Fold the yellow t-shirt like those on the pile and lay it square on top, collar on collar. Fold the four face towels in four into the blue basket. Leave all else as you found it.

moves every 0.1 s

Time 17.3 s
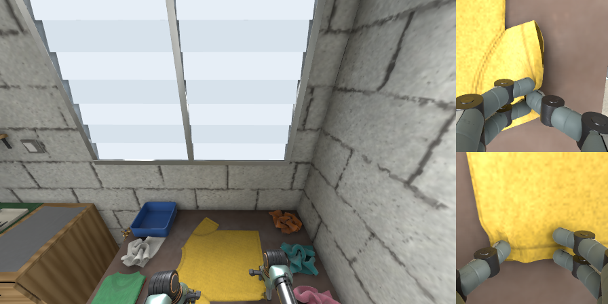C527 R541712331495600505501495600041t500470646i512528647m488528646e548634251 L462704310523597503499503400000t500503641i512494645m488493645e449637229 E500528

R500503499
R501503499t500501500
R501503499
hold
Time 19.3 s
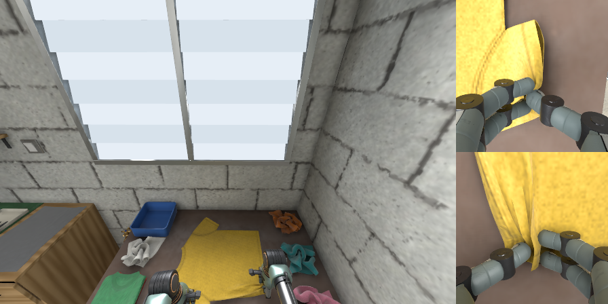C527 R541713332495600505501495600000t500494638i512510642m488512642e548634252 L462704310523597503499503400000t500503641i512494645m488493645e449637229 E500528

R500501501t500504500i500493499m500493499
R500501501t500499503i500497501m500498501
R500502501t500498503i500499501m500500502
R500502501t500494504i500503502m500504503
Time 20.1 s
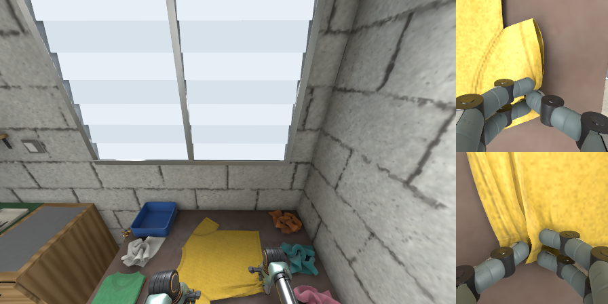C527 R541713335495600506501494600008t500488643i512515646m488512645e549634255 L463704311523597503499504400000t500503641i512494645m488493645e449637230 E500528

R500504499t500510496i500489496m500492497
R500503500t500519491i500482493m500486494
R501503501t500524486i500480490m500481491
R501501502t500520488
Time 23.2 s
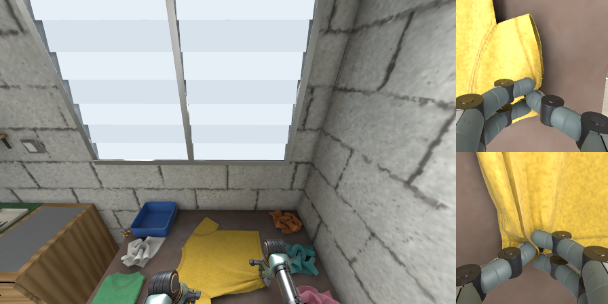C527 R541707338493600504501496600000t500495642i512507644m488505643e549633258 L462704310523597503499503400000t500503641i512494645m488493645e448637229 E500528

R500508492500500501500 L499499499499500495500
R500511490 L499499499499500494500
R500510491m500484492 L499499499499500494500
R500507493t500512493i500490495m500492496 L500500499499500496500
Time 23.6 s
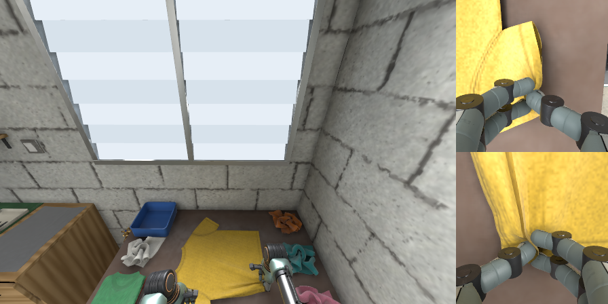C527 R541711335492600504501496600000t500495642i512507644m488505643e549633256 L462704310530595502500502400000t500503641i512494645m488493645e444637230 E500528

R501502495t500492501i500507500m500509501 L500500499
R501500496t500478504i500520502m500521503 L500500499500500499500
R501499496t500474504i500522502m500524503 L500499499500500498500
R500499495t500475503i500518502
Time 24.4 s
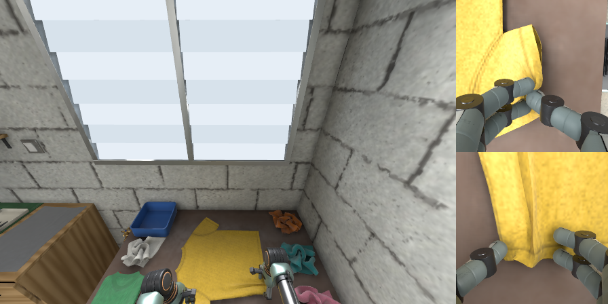C527 R541712332493600504501496600043t500469645i512529647m488528647e549634252 L462704310535594500500500400000t500503641i512494645m488493645e442638231 E500528

R501499496t500514496i500489497m500489497 L500500499500500499500
R500499496t500516496i500487497m500488497 L500500499500501499500
R500499496t500509498i500492499m500492499 L500499499500501498500
R500499496t500502500m500497500 L500499499500500498500
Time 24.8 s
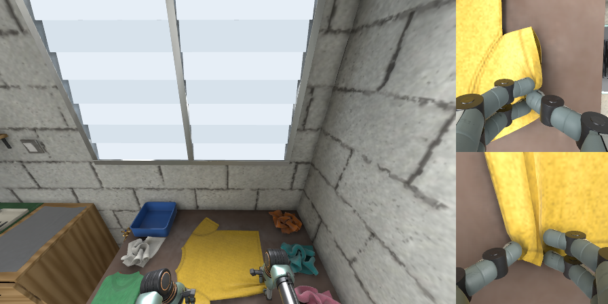C527 R541712331492600504501496600017t500483642i512517644m488517644e549634252 L462704310536593500499500400000t500503641i512494645m488493645e441638231 E500528

R500499496500499500500t500498502i500500501m500499501
R500494496499495500500i500500501m500500501
R500489496498491500500t500497502i500501501m500501501
R500486497498489500500
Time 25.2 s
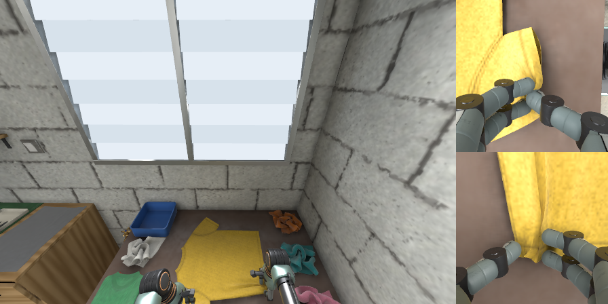C527 R541710330492600502495498600020t500481644i512518645m488517645e549635251 L462704310537593500499500400000t500503641i512494645m488493645e440638231 E500528

R500487497499489500500t500490501i500510501m500511501
R500491498500493500500t500491501i500510501
R500496498500497500500
hold
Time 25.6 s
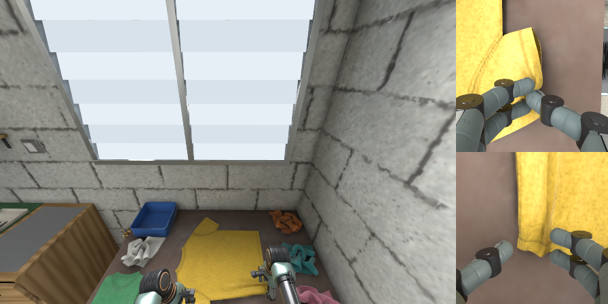C527 R541706329492600500484498599037t500472645i512526646m488526646e549635250 L462704310537593500499500400000t500503641i512494645m488493645e440638231 E500528

hold
hold
L502499500 B500502500
L505499500 B500505500
L508499499 B500509500
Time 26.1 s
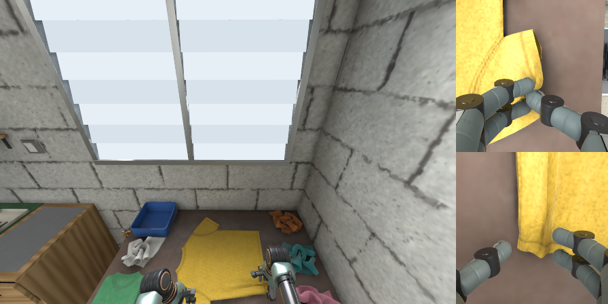C527 R541706329492600500484499599039t500471645i512527646m488528646e548635250 L463704310537593500499500400000t500503641i512494645m488493645e441638232 E500528

L510499499 B500511500
L511499499 B500513499
L513499499 B500514499
L513500499 B500514499
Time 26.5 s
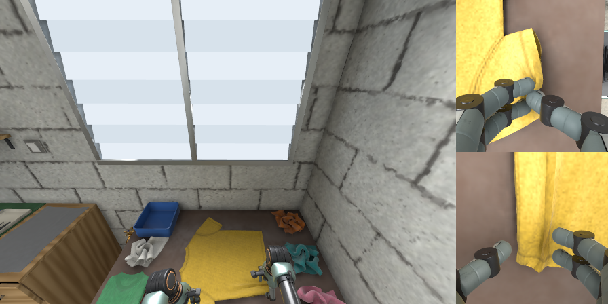C527 R541706329492600500484499599039t500471645i512527646m488528646e548635250 L468704310537593500499500400000t500503641i512494645m488493645e446637231 E500528

L511500499 B500512500
L509499499 B500509500
L506498499 B500505500
L503499499
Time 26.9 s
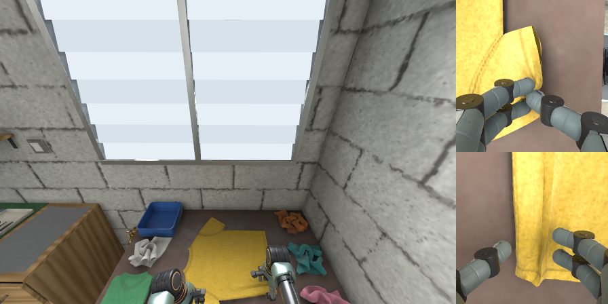C527 R542706329492600500484499599039t500471645i512527646m488528646e549635250 L472704310537593500499500400000t500503641i512494645m488493645e450637231 E500528

hold
hold
hold
hold
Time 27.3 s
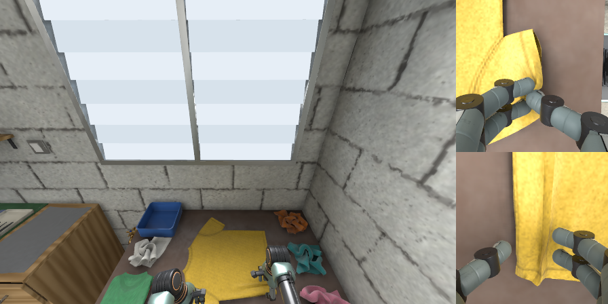C527 R541706329492600500484499599039t500471645i512527646m488528646e548635250 L472704310537593500499500400000t500503641i512494645m488493645e449637231 E500528

hold
hold
hold
hold
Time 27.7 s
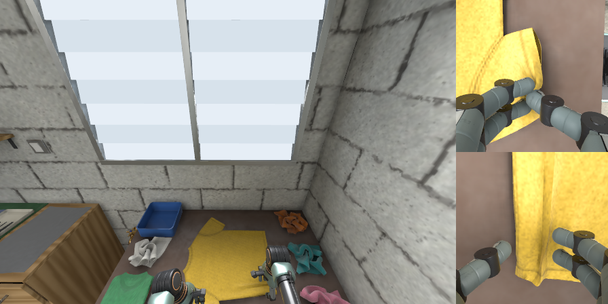C527 R541706329492600500484499599039t500471645i512527646m488528646e549635250 L472704310537593500499500400000t500503641i512494645m488493645e449637231 E500528

R500499499500499500500
R501499498500492500500
R502500497500485500500
R503500496500481500500
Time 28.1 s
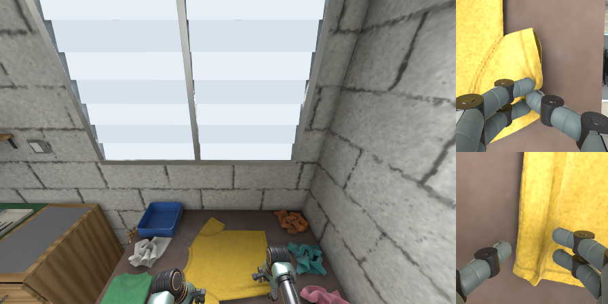C527 R542707328492600499470499595039t500471645i512527646m488528646e549635250 L472704310537593500499500400000t500503641i512494645m488493645e449637231 E500528

R503500496500481501500
R503500497500481501500
R503501497500480500500
R502500497501480500500
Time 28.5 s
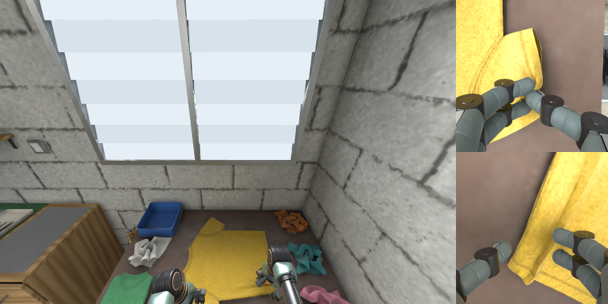C527 R543707327492600497445498583039t500471645i512527646m488528646e550635251 L472704310537593500499500400000t500503641i512494645m488493645e449637231 E500528

R502500496501481500500
R503500496500481501500
R503500496500481501500
R503500496500481500500
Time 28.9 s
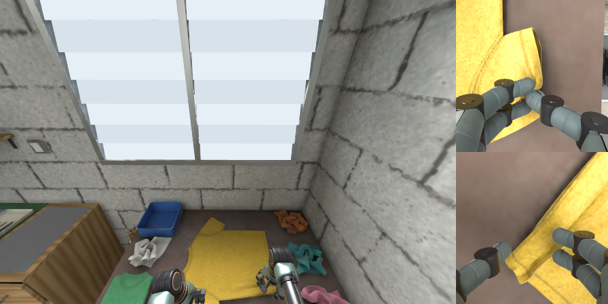C527 R544707326492600495424497565039t500471645i512527646m488528646e551635251 L472704310537593500499500400000t500503641i512494645m488493645e449637231 E500528

R503501496500481500500
R502501496500480500500
R503500497500481500500
R502500496500481500500
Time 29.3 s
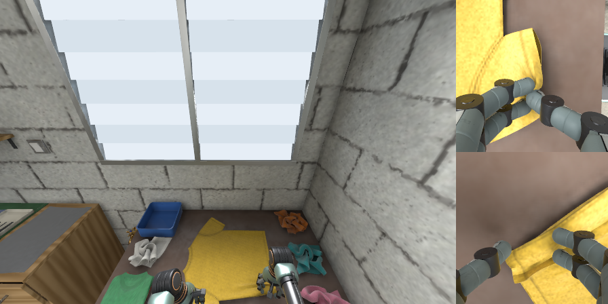C527 R545708325494600493409497542039t500471645i512527646m488528646e551635251 L472704310537593500499500400000t500503641i512494645m488493645e449637231 E500528

R503500496500480500500
R502500496500480501500
R503500497500481501500
R503500496500481500500
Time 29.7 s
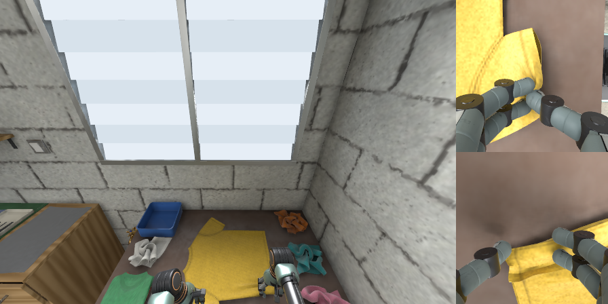C527 R546708324495600492401496514039t500471645i512527646m488528646e551635250 L472704310537593500499500400000t500503641i512494645m488493645e449637231 E500528

R502500496500482500500
R501500497500489500500
hold
hold
hold
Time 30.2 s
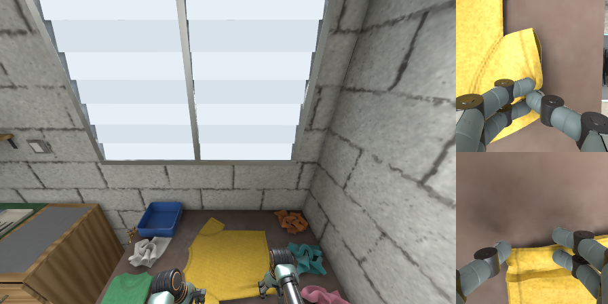C527 R547709323497600491400497501039t500471645i512527646m488528646e551635250 L472704310537593500499500400000t500503641i512494645m488493645e449637231 E500528

R495501508503500500500
R491504515504500500500
R493505512503500500500
R498505504
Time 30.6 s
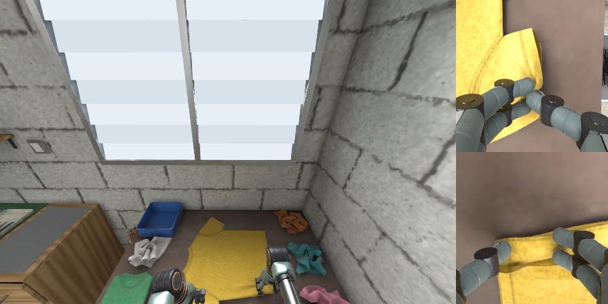C527 R544710327497600494400497501039t500471645i512527646m488528646e550634253 L472704310537593500499500400000t500503641i512494645m488493645e449637232 E500528

R500503499
hold
hold
hold
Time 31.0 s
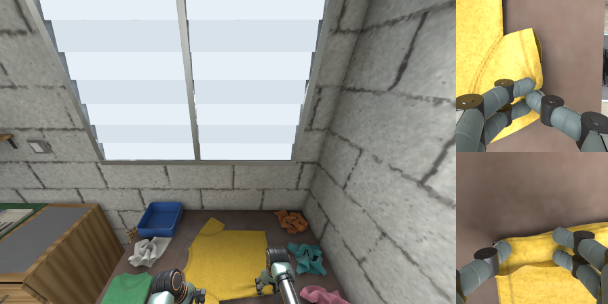C527 R544711327497600495400497501039t500471645i512528646m488528646e550634253 L472704310537593500499500400000t500503641i512494645m488493645e449637232 E500528

hold
hold
R500501499
R500503499
R500503499
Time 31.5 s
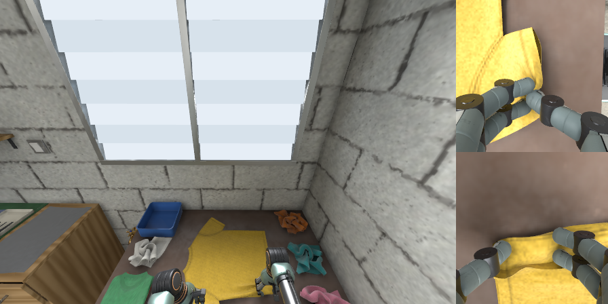C527 R544712327497600495400497501040t500471645i512528646m488528646e550634253 L472704310537593500499500400000t500503641i512494645m488493645e449637231 E500528

R500503499
R500503499
R500503499
hold
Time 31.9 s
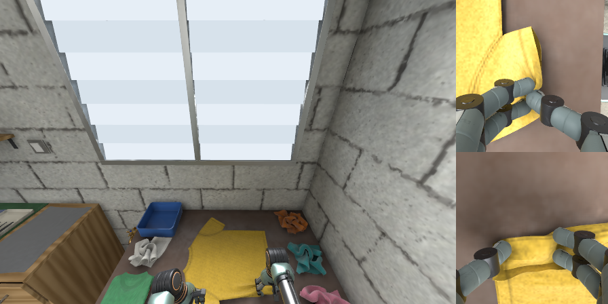C527 R545713328497600495400497501040t500471645i512528646m488528646e550634254 L472704310537593500499500400000t500503641i512494645m488493645e450637232 E500528

R500503499
Rm500501501
hold
Rt500499501
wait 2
Rt500502500i500498500m500498500
R499503499t500508498i500494499m500494499
Rt500513497i500490498m500490498
R499502499
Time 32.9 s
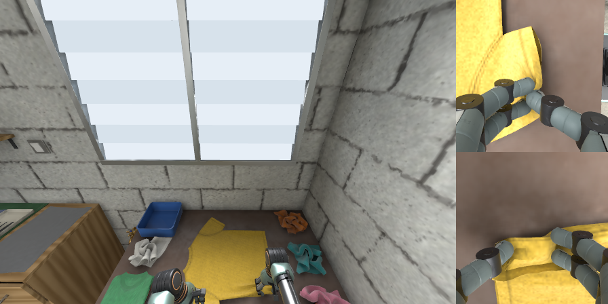C527 R544713328497600495400497501028t500479644i512523646m488524646e550634254 L472704310537593500499500400000t500503641i512494645m488493645e449637232 E500528

Rt500515495i500488497m500486497
R500502498t500508498i500492498m500489498
Rt500503500i500496500m500494499
Rt500498502m500498500
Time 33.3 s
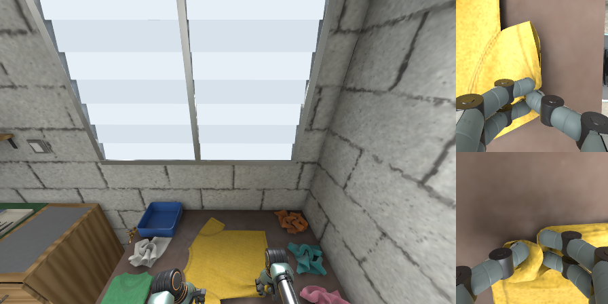C527 R544713328496600495400496501011t500488642i512515644m488516644e550634254 L472704310537593500499500400000t500503641i512494645m488493645e450637232 E500528

R501502498500500500500t500496503i500501502m500499502
R501503498t500496502i500502501m500500501
Rt500496502i500502501
Ri500502501m500501501
hold
Rt500494502i500504501m500503502
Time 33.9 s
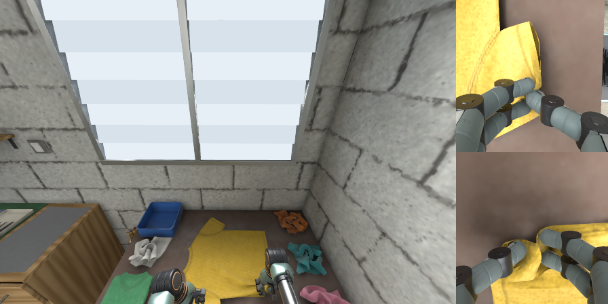C527 R544713328496600495400496501013t500486643i512516645m488516645e550634254 L472704310537593500499500400000t500503641i512494645m488493645e450637232 E500528

Rt500492502i500506501m500506502
R501503497t500491503i500507502
Rt500490502i500506501m500507502
Rt500490502i500505501m500508502
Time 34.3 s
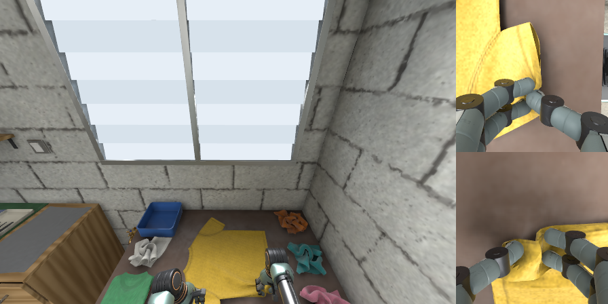C527 R544713328496600495400496501019t500483644i512520646m488517645e550634254 L472704310537593500499500400000t500503641i512494645m488493645e450637232 E500528

Rt500489502i500505501m500509502
R500503498t500489503m500510502
Rt500497501i500500501m500502501
R500503498t500505500i500495499m500496500
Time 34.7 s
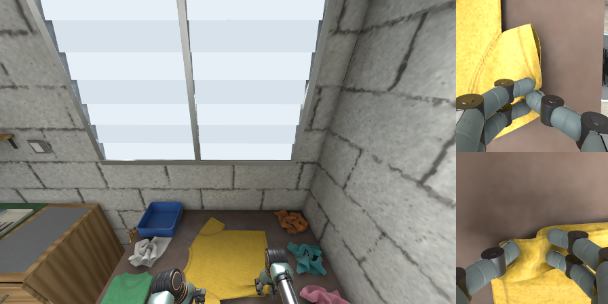C527 R544713328496600495400496501025t500479644i512522646m488520645e550634254 L472704310537593500499500400000t500503641i512494645m488493645e450637232 E500528

Rt500512497i500489497m500490498
Rt500517494i500486495m500486496
R500502497t500520491i500484494m500483494
Rt500511495i500490497m500487496
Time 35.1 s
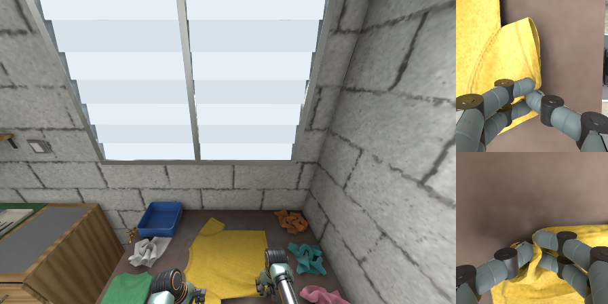C527 R543713327496600495400496501000t500494639i512510642m488511643e550634254 L472704310537593500499500400000t500503641i512494645m488493645e450637232 E500528

R500501498t500506499m500491498
R499502498t500503500i500496500m500494499
Rt500501501i500498500m500496500
Rt500500501i500499501m500498501
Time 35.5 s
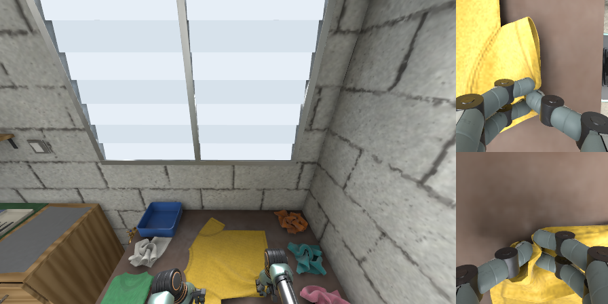C527 R543713328496600495400496501000t500492642i512510644m488509644e549634254 L472704310537593500499500400000t500503641i512494645m488493645e450637232 E500528

R500503498t500498502i500501501m500499501
Rt500497502m500501501
Rm500501502
R500503498t500497502i500502501
Rt500500501i500499500m500499501
R499503498t500506498i500495499m500495499
Rt500513494i500489496m500489496
R499502498t500517491i500486494m500486494
R499502498t500522487i500482492m500482492
Rt500523486i500482491m500480491
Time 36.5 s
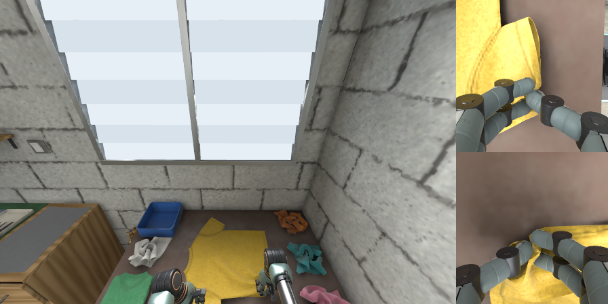C527 R542713328496600495400496501000t500494642i512507644m488508644e549634254 L472704310537593500499500400000t500503641i512494645m488493645e449637232 E500528

R499502498i500482491
R499503498
R499503498t500523485
Rm500480490
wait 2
R500497497499500501500 L500493502
R501492496499500502500 L500487505
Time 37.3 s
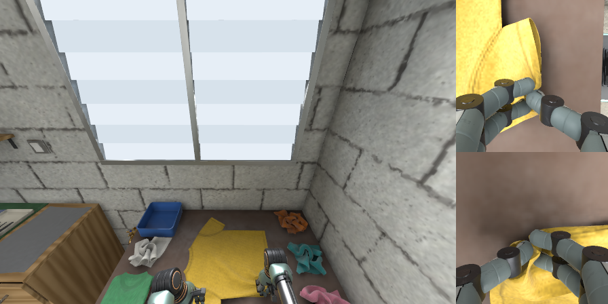C527 R542712327495600495400496501000t500494642i512506644m488507644e549634253 L472703311537593500499500400000t500503641i512494645m488493645e450637232 E500528

R503488497500500502500 L500483507
R503485498500500502500 L500484506
R503486500500500502500 L500484509
R503487504 L500484512
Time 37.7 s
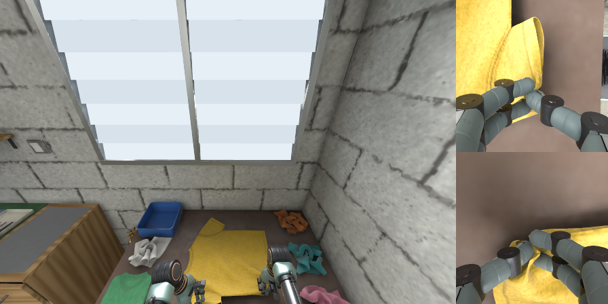C527 R543707327493600495400493501000t500494642i512506644m488507644e550635252 L472696315537593500499500400000t500503641i512494645m488493645e450637234 E500528

R504487507501500501500 L500483515
R504487508 L500483516501500499500
R504487506 L500483516
R503487505501500501500 L500484514501500500500
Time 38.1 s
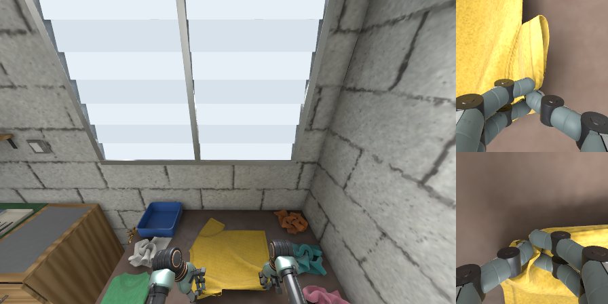C527 R545702330492600496400492500000t500494642i512506644m488507644e551634253 L472689321538593501499501400000t500503641i512494645m488493645e449637240 E500528

R502491503 L500490508
hold
hold
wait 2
L500499499
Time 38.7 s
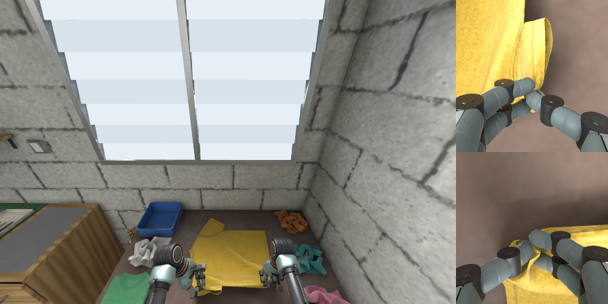C527 R545701331491600496400491500000t500494642i512506644m488507644e552634253 L472688323538593501499501400000t500503641i512494645m488493645e450636242 E500528

hold
hold
R499499504 L500497508501499500500
R499498509501501500500 L500495518502499501500
R499497512502501500500 L499495524
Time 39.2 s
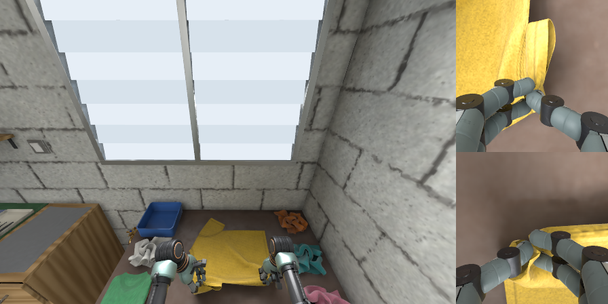C527 R545701334491600497400491501000t500494642i512506644m488507644e552634256 L472687328537593503500503400000t500503641i512494645m488493645e450636246 E500528

R499497512 L500495524502500501500
R499498512502500500500 L500494523
R498498511 L500494522502499501500
R499498511 L500499522503499501500
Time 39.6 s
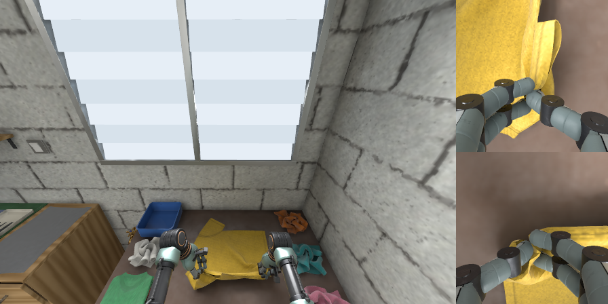C527 R544700338491600499400491501000t500494642i512506644m488507644e552632259 L472685338536593505501505400000t500503641i512494645m488493645e449634254 E500528

R500500511501500500500 L500505522503499501500
R500502511 L500507523503500502500
R500502511 L500507523503500502500
R500501511 L501507522
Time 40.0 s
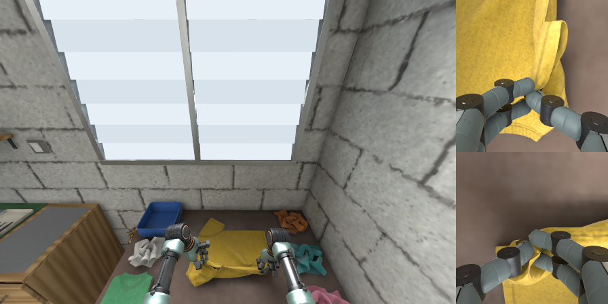C527 R544701344491600500400491501000t500494642i512506644m488507644e552630264 L472689348534594508501509400000t500503641i512494645m488493645e449631262 E500528

R501502511 L500508522502499502500
R500503509 L500510520503499502500
R500504508501500499500 L501513518503499502500
R500505507 L501514517503499501500
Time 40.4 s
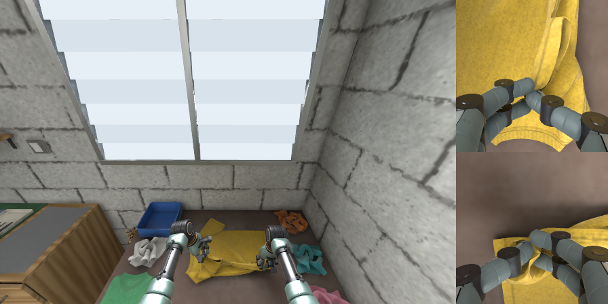C527 R544703348492600500400492501000t500494642i512506644m488507644e553628269 L473694356531594512502512401000t500503641i512494645m488493645e449628269 E500528

R500505507501500500500 L501514516503499501500
R500505508 L500515516503500502500
R500505508501500500500 L500515516503500502500
R500505507502500500500 L500515515503499502500
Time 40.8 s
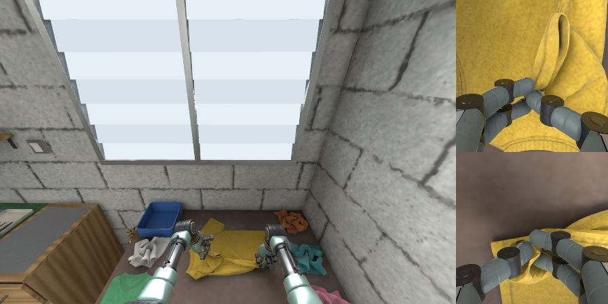C527 R544706351492600501400492501000t500494642i512506644m488507644e553625273 L473700364529594515502515401000t500503641i512494645m488493645e449623277 E500528

R501506505502500499500 L500516512503499502500
R500506504 L501516511503499503500
R500505504501500499500 L501515509
R500503502 L501509505502500501500
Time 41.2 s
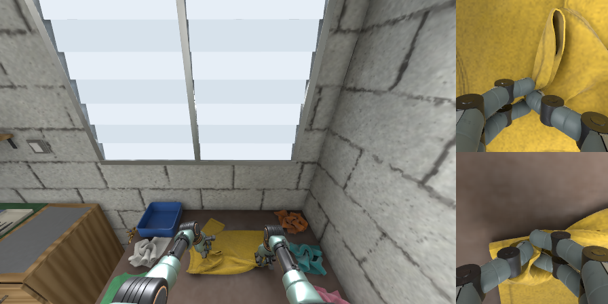C527 R545708354493600503400493501000t500494642i512506644m488507644e553624276 L473707369526595518502518402000t500503641i512494645m488493645e449616286 E500528

hold
hold
hold
hold
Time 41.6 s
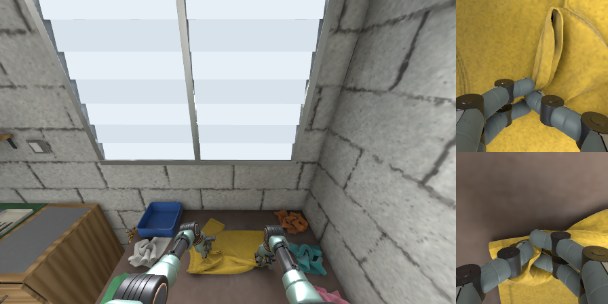C527 R545709354493600503400493501000t500494642i512506644m488507644e553623276 L473708369526595519502519402000t500503641i512494645m488493645e449615287 E500528

hold
hold
L499498498
L499497497
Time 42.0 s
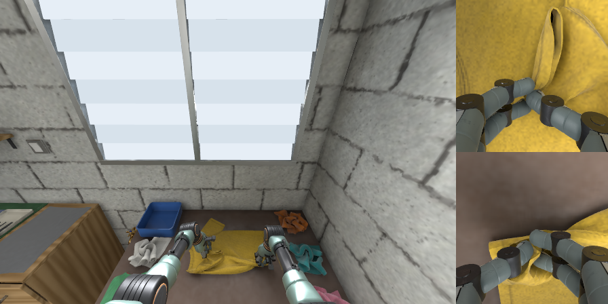C527 R544709354493600503400493501000t500494642i512506644m488507644e553623276 L473708368526595519502519402000t500503641i512494645m488493645e449615287 E500528

hold
L500498498
hold
hold
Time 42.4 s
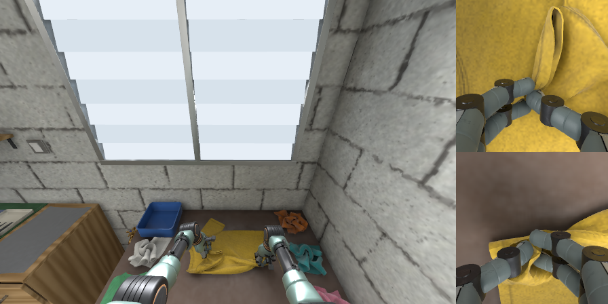C527 R544709354493600503400493501000t500494642i512506644m488507644e553623276 L473708369526595519502519402000t500503641i512494645m488493645e449615287 E500528

hold
R500495496 L500491491498500499500
R500492492499500500500 L499483483497500498500
R500490489 L499479478496501497500
